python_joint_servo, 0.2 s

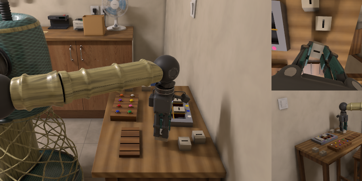R joints 102 36 81 85 100 89 -136, 848 -169 64, 0 0 -100, 7 -100 0, 34. Torso joints 505. Camera 1008 -863 571, -31 84 -45, 94 35 0
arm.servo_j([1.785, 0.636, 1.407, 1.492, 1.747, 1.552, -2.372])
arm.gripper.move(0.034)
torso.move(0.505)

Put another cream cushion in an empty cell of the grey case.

arm.servo_j([1.800, 0.595, 1.438, 1.487, 1.762, 1.586, -2.359])
arm.gripper.move(0.029)
